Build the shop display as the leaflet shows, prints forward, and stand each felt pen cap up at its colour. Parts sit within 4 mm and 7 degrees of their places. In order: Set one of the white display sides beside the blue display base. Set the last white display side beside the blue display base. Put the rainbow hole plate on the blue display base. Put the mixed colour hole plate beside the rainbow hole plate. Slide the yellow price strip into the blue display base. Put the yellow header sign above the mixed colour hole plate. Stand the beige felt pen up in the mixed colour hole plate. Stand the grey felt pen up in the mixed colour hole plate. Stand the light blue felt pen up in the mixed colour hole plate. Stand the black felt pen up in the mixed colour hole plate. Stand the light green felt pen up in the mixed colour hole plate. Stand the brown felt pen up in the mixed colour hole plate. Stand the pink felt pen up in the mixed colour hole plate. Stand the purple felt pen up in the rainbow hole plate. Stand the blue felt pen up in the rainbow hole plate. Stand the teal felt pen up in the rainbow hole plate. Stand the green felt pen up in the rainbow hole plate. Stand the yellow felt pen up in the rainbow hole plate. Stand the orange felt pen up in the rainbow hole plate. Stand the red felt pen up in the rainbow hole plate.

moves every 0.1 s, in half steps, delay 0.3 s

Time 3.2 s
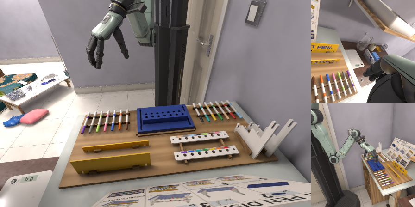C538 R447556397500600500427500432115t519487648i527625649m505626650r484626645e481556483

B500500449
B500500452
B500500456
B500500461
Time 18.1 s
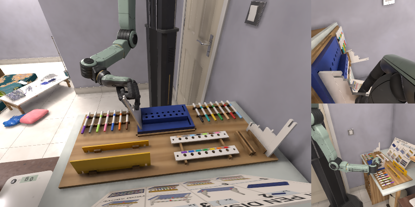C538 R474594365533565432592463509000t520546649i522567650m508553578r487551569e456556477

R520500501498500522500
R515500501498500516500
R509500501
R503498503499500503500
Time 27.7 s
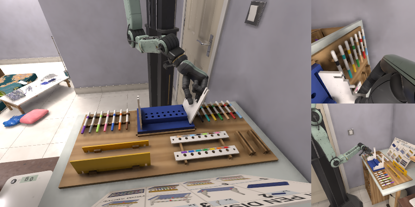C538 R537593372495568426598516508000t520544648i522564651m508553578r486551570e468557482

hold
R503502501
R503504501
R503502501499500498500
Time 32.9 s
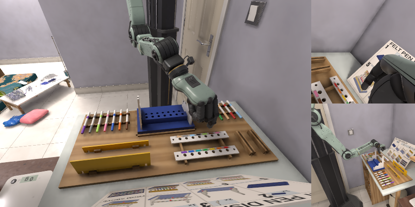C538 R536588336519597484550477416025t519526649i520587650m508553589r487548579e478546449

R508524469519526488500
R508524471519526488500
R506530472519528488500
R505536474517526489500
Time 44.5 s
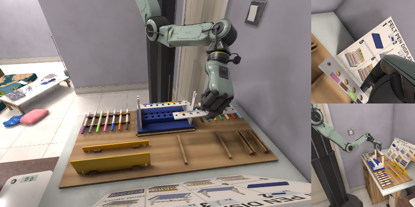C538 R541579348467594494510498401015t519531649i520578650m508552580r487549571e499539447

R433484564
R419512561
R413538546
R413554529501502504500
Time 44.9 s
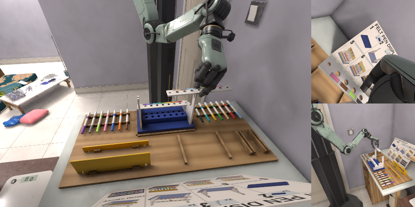C538 R531567360468595494511497401015t519531649i520578650m508553578r487550569e492545456

R419566512
R432568496501502504500
R458558486501502502500
R481544484
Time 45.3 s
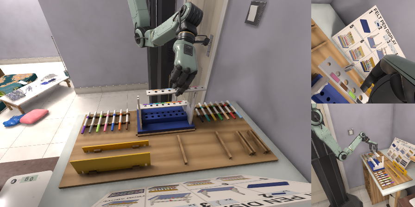C538 R512578367467594495510498401015t519531649i520578650m508553578r487550569e479553467

R494524490
R500506496
hold
hold
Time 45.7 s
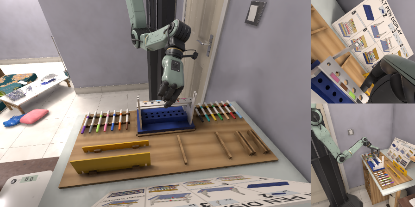C538 R506588365466594496509499400015t519531649i520578650m508553578r487550569e476554469

R500500500
R499504498500502500500
R499510498
R502512499
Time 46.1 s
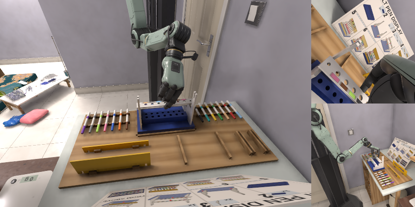C538 R506588364466594495509499400015t519531649i520578650m508553578r487550569e476554469

R500510500
hold
hold
Rt502508499r500501500
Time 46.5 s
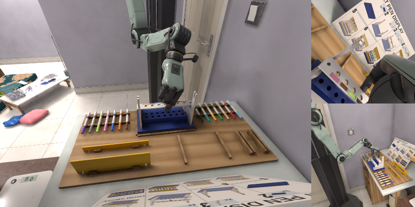C538 R506590364466594496509499400015t519531649i520578650m508553578r487550569e476554469

R501500502
R501506502501500502500
R500512500t501506499i501495499
R500510500t500502500i500498500
R500504500t500499500i500501500
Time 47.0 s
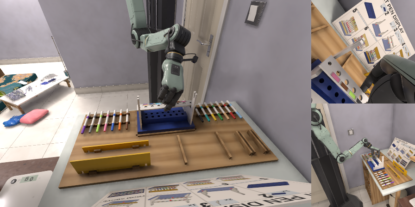C538 R506590364466594496509499400015t520532649i520578650m508553578r487551569e476554469

hold
Rt500499500
Rt500499500i500501500
Rt500497500i499503500
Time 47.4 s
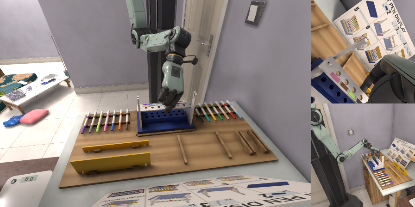C538 R507592364465594496509499400017t520530649i520580650m508553578r487551569e476554469

Rt500495500i499506500m500500502r500499503
Rt500496500m500498505r500498506
Rt500499500m500498506r500499506
Rm499500507r500499506
R503488501m499501506r500499505
R509466501
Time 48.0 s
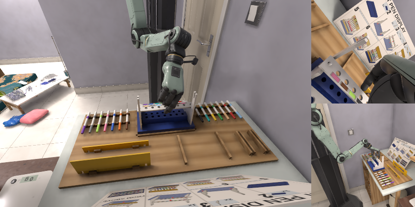C538 R507592364465594496509499400024t520526649i520585650m508552582r487549573e476554469

R500452494500500496500m500500503
R474454482500502489500
R442462471500504483500t500505500i501495500
R417466461500504477500t500507500i501494500
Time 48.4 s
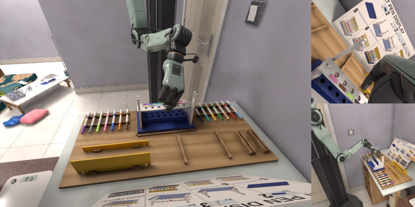C538 R508587364466594496509499400024t520526649i520587650m508552588r487548579e477553467

R400474461498504473500i501494500
R391486467498504473500t500506500i500494500
R396510469498506473500t500502499i500497499
R407536463499508475500t500506498i500494498m500500498r500500498
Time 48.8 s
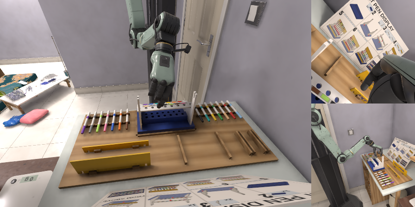C538 R494579357480598496506498400016t520531649i521582650m508552589r487548579e471553465

R419556452498508477500t500501500i500499500m500501500r500500501
R431560437497506480500t500504500i500496500m500500499r500500499
R440562429497506480500t500504499i500495499m500500497r500500497
R446562431497508480500t499500500i499500500m500500501r500500501
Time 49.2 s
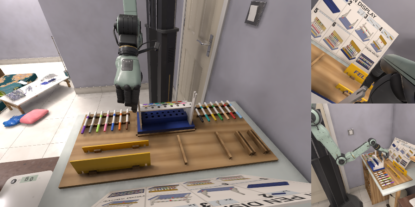C538 R473584349500600497501497400008t520537648i521576649m508552588r487548578e463553462

R458560447497506486500i500502501
R477554473497504493500
R492540490
Rt500499500
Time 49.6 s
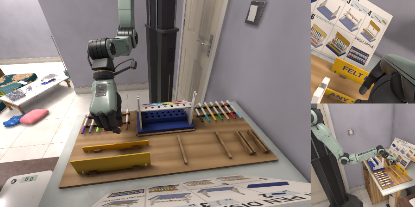C538 R461597334515599495496496400005t520539648i521574649m508552588r487548578e457549452

hold
hold
hold
R500516500
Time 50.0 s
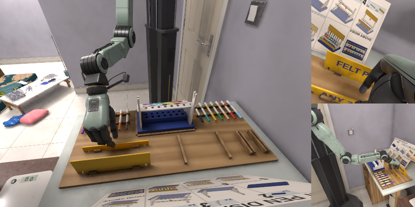C538 R459604332517598494495495400008t519537649i521576650m508552589r487548580e456548451

R500530500
R500530500497500499500
R500522500
R501514502500500500500
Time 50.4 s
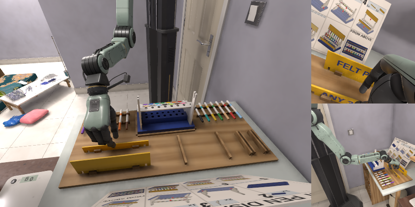C538 R459606332517598494495495400009t519537648i521576650m508552589r487548580e456548451

hold
hold
Rt500501500i500497500
Rt500505500i500494500
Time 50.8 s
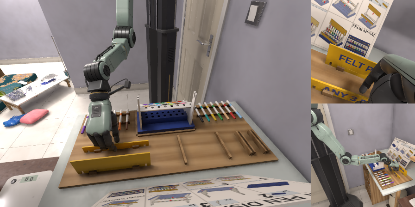C538 R459610332518598494495494400009t519537648i521576650m508552589r487548580e456548451

Ri500494500
Ri500494500
Rt500504500i501494500
Rt500504500i501494500
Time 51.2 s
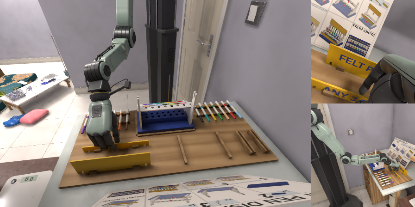C538 R459610332518598494495494400003t519540649i521571651m508552589r487548580e456548451

Rt500504500i501494499
Rt500504500
Rt501500500
Rt501504499i501495499m500500499r500500498
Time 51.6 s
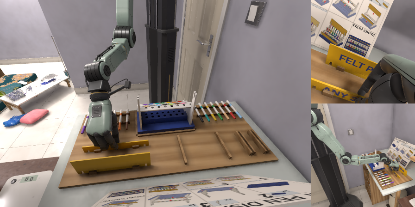C538 R459610332518598494495494400000t519544649i522565651m508552589r487548580e456548451

R500496500t501506498i501492498m500500496r500500496
R500476500i501493498
R503454501t500507498i501492498m500500496r500500496
R511432506i501493498m500500496r500500497
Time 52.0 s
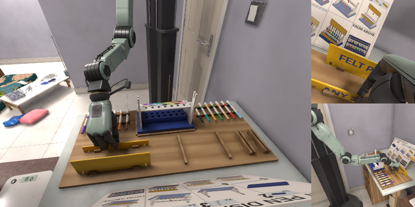C538 R459610332518598494495494400000t520545649i522564651m508552588r487548578e456548451

R525416514498500501500m500500496r500500497
R539412524t501507498m500500496r500500497
R550416530499498503500
R553416533497498503500m500500497r500501497
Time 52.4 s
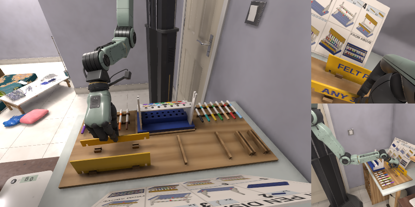C538 R462596333517598492494493400000t519545649i522563651m508553583r487548574e458550453

R554416535
R554420539498500501500
R554422541498500501500m500501499r499502499
R556436551498500501500
